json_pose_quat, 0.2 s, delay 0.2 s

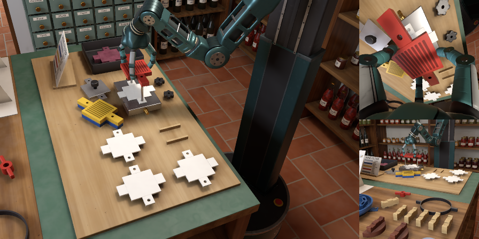R 410 -307 157, 0 0 -100, -17 99 0, 94, tips 0 -60 153, 43 25 152, -48 28 153. Base. Camera 1082 557 856, -55 -52 -65, -72 69 6
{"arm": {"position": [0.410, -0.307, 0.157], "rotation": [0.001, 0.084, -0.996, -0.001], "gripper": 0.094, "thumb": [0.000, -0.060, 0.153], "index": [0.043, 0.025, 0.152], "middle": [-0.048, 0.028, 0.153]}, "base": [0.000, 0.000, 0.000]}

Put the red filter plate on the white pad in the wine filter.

{"arm": {"position": [0.410, -0.307, 0.122], "gripper": 0.078, "thumb": [0.000, -0.039, 0.151], "index": [0.022, 0.013, 0.147], "middle": [-0.024, 0.012, 0.149]}}
